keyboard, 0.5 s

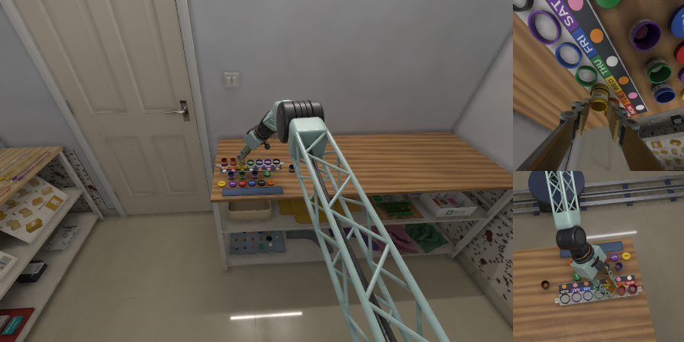R -86 796 1147, -46 82 34, -59 0 -81, 37. Camera 870, 0 62 78, 100 0 0

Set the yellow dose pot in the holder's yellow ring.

> f12 z15
